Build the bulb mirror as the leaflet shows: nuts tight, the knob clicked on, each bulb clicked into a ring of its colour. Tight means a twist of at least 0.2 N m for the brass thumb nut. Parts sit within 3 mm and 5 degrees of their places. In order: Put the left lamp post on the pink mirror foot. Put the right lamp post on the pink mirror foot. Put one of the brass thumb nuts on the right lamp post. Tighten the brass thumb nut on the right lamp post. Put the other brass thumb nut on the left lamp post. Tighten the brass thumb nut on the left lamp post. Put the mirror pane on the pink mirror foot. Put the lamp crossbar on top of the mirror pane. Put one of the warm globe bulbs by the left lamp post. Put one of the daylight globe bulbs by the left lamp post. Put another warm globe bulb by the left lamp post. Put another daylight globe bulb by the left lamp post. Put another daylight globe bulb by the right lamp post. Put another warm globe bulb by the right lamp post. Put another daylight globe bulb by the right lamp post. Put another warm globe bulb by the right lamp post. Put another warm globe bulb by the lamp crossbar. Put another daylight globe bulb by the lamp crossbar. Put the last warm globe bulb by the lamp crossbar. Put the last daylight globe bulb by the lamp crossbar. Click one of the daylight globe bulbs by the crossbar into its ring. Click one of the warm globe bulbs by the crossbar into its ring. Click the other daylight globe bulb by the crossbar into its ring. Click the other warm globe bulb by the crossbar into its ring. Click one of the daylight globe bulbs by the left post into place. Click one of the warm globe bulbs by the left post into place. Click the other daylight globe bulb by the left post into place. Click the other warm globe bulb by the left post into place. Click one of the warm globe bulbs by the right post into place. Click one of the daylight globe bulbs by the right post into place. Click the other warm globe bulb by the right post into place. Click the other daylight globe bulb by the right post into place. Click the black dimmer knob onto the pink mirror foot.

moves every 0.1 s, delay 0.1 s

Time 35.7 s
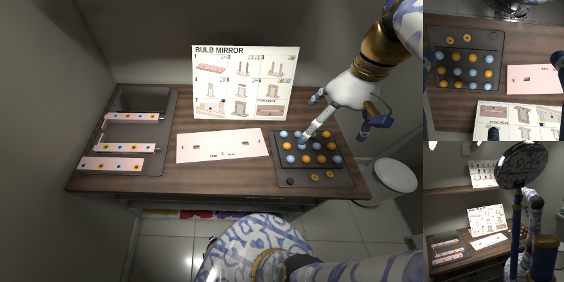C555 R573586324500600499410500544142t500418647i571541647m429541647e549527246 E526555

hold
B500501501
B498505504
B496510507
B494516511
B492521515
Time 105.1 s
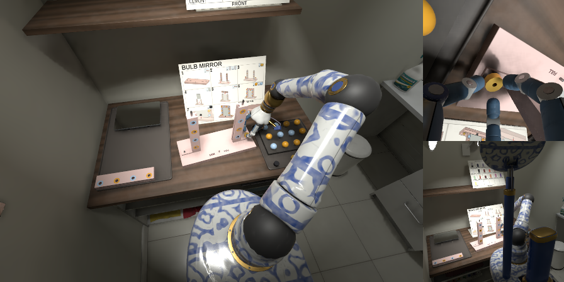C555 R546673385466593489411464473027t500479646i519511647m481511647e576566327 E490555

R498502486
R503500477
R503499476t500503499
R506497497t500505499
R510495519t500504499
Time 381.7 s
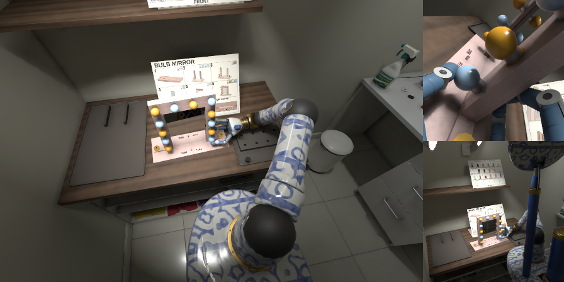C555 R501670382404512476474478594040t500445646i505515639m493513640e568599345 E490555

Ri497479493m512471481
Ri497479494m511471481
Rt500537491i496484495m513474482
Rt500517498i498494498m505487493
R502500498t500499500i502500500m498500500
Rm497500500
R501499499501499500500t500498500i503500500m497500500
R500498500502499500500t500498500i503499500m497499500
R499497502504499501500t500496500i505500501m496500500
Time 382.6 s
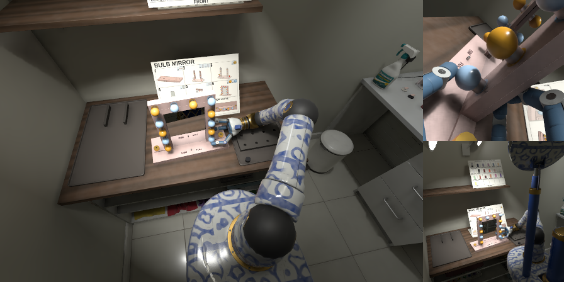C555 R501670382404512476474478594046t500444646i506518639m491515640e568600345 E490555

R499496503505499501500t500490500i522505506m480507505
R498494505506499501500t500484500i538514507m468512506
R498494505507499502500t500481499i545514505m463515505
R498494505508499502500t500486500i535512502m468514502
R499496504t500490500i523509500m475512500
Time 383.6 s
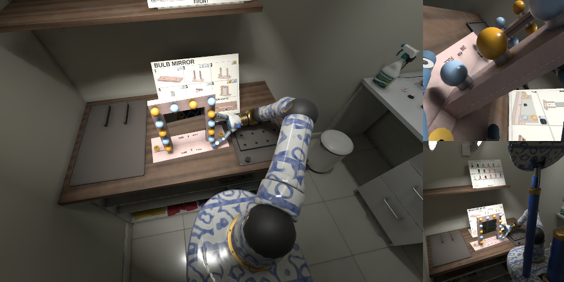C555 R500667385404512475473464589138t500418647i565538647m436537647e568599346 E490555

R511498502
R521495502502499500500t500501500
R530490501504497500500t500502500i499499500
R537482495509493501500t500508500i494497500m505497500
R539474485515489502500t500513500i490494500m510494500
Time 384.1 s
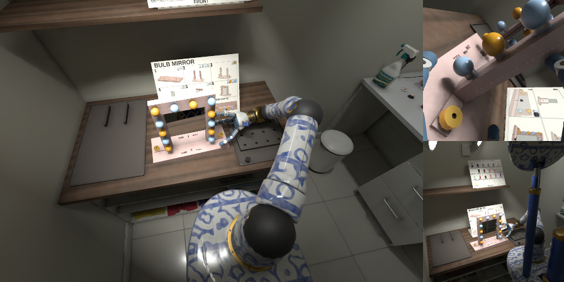C555 R510664385405513473470460587137t500420647i564538647m435538647e571599344 E490555

R539468473520485503500t500513500i490493500m510494500
R536467464522481502500t500510500i490494500m509495500
R533469457522478501500t500507500i490494500m510494500
R529473451520476501500t500505500i490494500m510494500
R523479449518474500500t500506500i490494500m510494500
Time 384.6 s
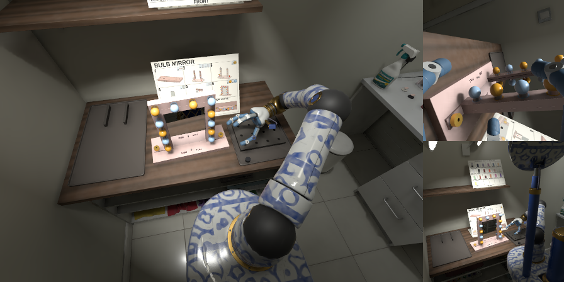C555 R529648367416524452450432554103t500437647i549529647m450529647e577583336 E490555

R519485451516472499500t500508500i490494500m510494500
R515491458514471500500t500509500i490494500m510494500
R512496468512470500500t500510500i490494500m510494500
R509501480512470501500t500509500i490494500m510494500
R507504492512471502500t500509500i490494500m511494500
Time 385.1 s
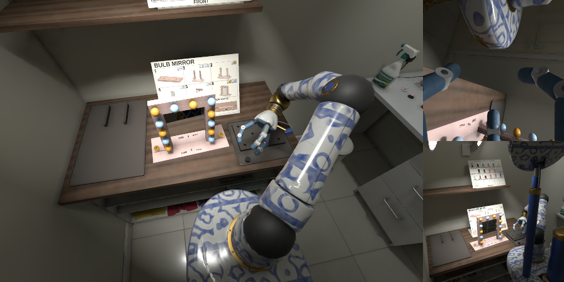C555 R539643345446541426436424505073t500449647i535520647m464521647e575567328 E490555

R506508501513472503500t500511500i489494500m511494500
R506511508515473505500t500512500i495497500m510495500
R505513512516474506500t500512500i495497500m505497500
R504515514518475506500t500513500i497498500m503498500
R503518513519477507500t500503499i496498499m504497499
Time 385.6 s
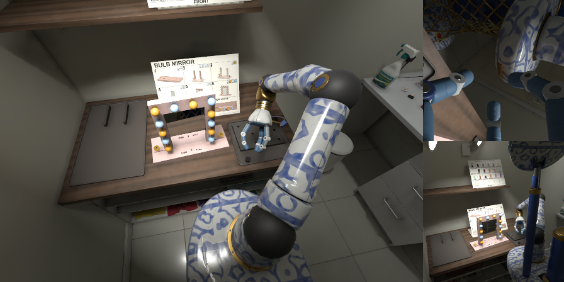C555 R544649348481559421452424455043t500465647i524514647m477514647e570566331 E490555

R502519511520478507500t500511496i484491493m515491493
R502520509522479507500t500504500i499500500m501500500
R501521507523480506500t500508498i492495497m508496497
R500521505524481506500t500496502i507504503m492504503
R499521503524482505500t500500501m494503502
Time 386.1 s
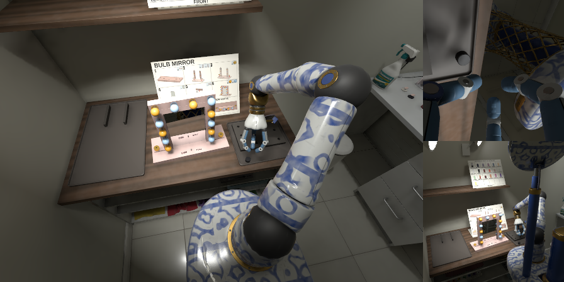C555 R545661354499584445486446417024t500476645i516509644m485509645e569561327 E490555

R498520501524483505500
R498519501523484504500m497502501
R498515500519488503500
R499510500513492502500
R499505500507496501500
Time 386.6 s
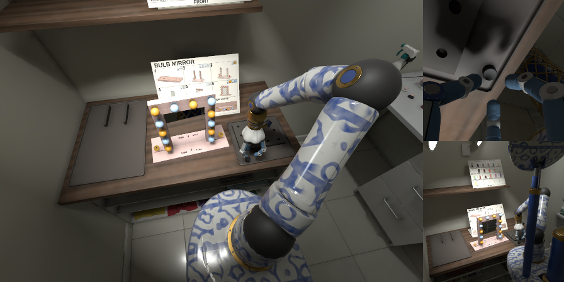C555 R544671355503598481515481403034t500475647i521512646m478512647e570552317 E490555

R500501500503498501500
R500500500
hold
hold
R500505499
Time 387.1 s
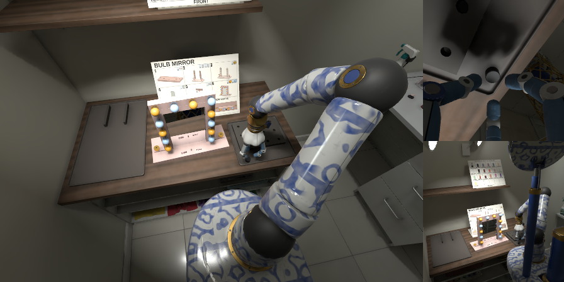C555 R544672355502599486518485403034t500475647i521512646m478512647e570550316 E490555

R500512498500501500500
R499517498
R499519498
R499517498
R500513499t500501500m501499500
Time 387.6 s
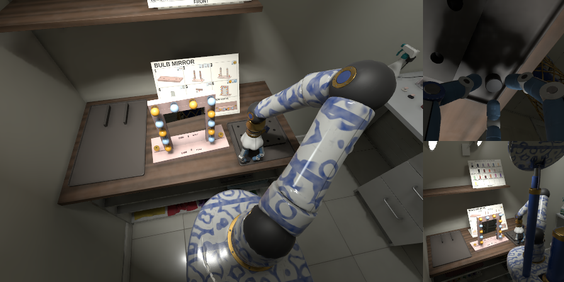C555 R544680354502599485517485403034t500475647i521512646m478512647e570554319 E490555

R500507499i499499500m502499500
R500502498t500506498i493496497m508496497
Rt500511496i486492494m514492493
Rt500515494i481489491m519489490
Rt500510496i487493494m512493494
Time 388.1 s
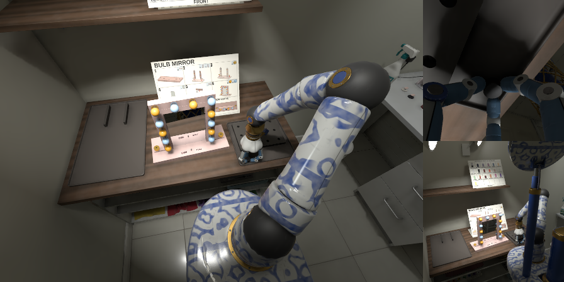C555 R544682354502599486517486403019t500481645i515509644m485508644e570555321 E490555

Rt500512495i486492493m514492493
hold
hold
hold
R500495499
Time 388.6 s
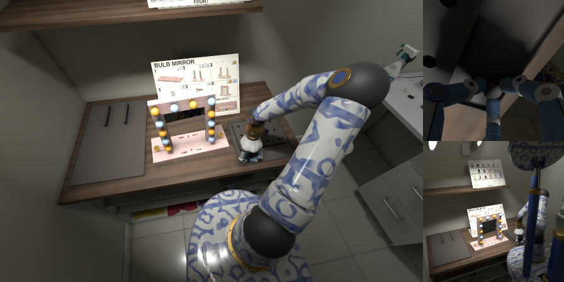C555 R544682354502599486517485403018t500482645i514509644m486508644e570555321 E490555

R500490499
R497484500500503500500
R492480501499508501500
R484483501499516503500
R477489501499522504500
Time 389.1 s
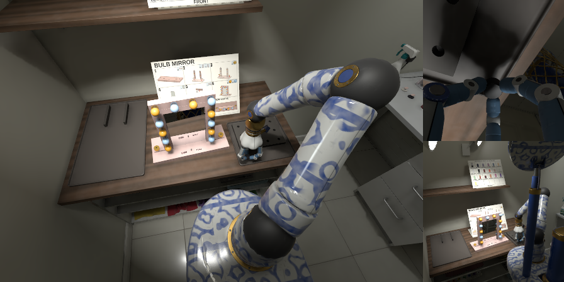C555 R541675354500599485509485402018t500482645i514509644m486508644e569552318 E490555

R470495501498527505500
R466498501497529506500
R462500500497531505500
R459501500497531504500
R456501500498531503500
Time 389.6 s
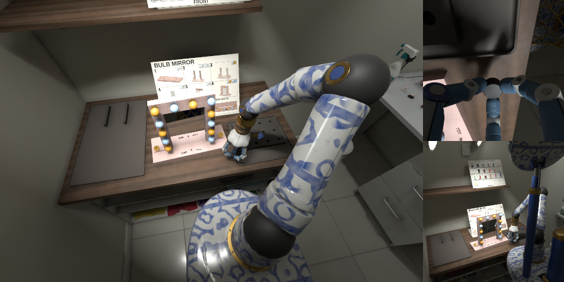C555 R523673354484598485460480410018t500482645i514509644m486508644e565550319 E490555

R456502500498531502500
R455502500498531501500
R455502500499531500500i487491492m515493492
R457501499500531499500
R461501499500531499500
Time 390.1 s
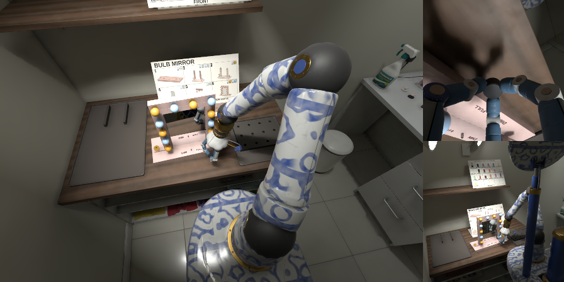C555 R500674354477597494418478447018t500482645i514508644m486508644e549548323 E490555

R467501501500531498500
R472501502501531498500
R478500502501531498500
R484499502501531498500
R489498504501531498500
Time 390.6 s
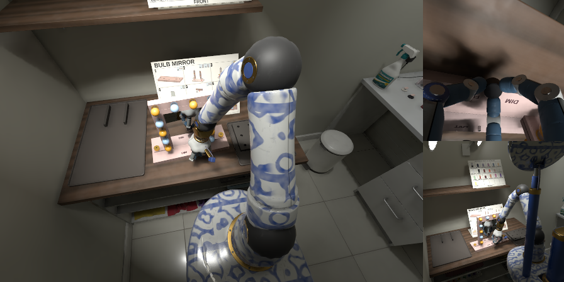C555 R485675356482598507402482500018t500482645i515508644m486508644e527544320 E490555

R493498505501531499500
R496497506500531500500
R497497506499531501500
R497497507499531501500
R497497508499531501500
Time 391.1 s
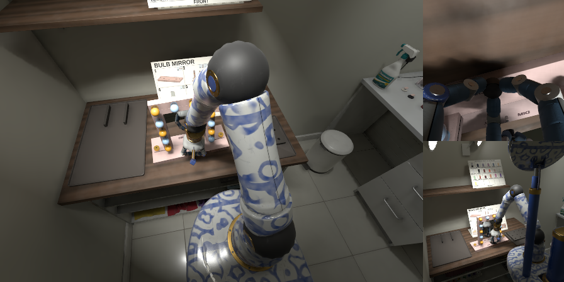C555 R482674359489598515418483554018t500482645i515508644m486508644e512543313 E490555

R496496509499531502500
R495496509498531502500
R495496508497529502500i486492492m513492492
R494496508498527502500
R496497507499520502500
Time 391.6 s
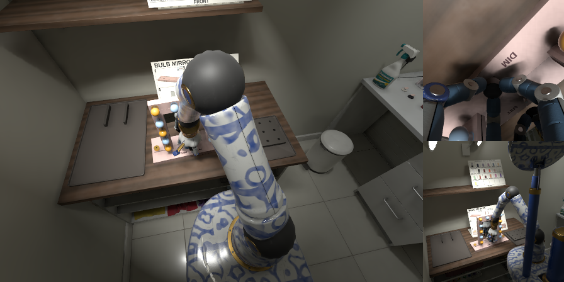C555 R480672363495599516459483590018t500482645i515508644m486508644e503544309 E490555

R497498505499513501500
R499499502499507501500
hold
hold
hold
R501503500
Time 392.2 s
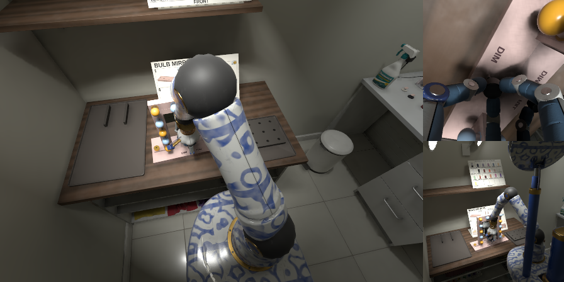C555 R478671365496599515476484596018t500482645i514508644m486508644e499545309 E490555

R502507499
R502509499
R502509499
R501508500500499500500
R500507500
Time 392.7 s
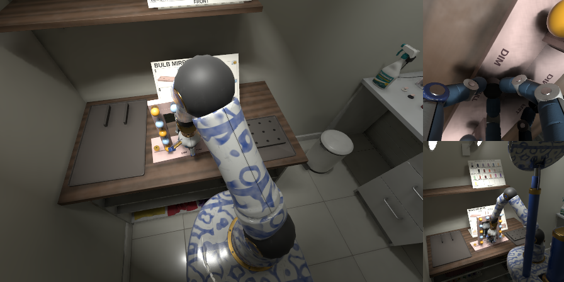C555 R479675365496599515476484596018t500482645i514508644m486508644e499546311 E490555

R500505500
R500503500
hold
hold
hold
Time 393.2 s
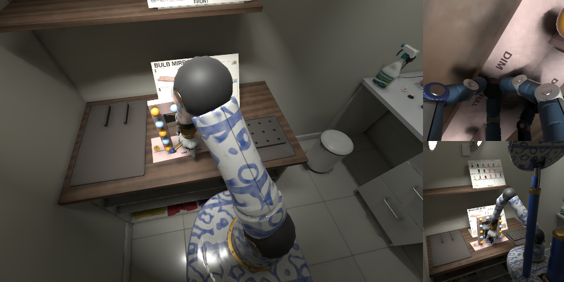C555 R479677365496599515475484595018t500482645i514508644m486508644e498548312 E490555

Rt500506497i493495496m507497497
Rt500499500i499500500m501500500
Ri501500500m499500500
Rt500499500i501501500m499500500
Rt500498500i502501500m498501500
hold
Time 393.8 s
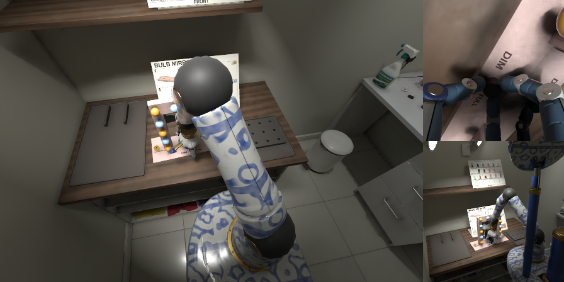C555 R479677365496599515475484595022t500480645i516509645m484509645e498548312 E490555

hold
Rt500498500i502501500m498501500
R500498500t500497501i503502501m497502501
R500495500t500497501i504502501m496503501
R500490500
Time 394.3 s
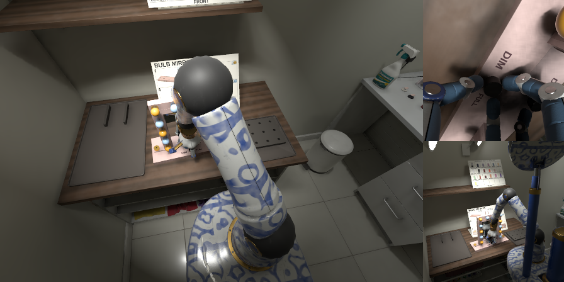C555 R479677365496599515475484595028t500477646i519511645m481510645e499547312 E490555

R501485501t500498501i502501501m497502501
R501486501
R500492501i501501501
hold
hold
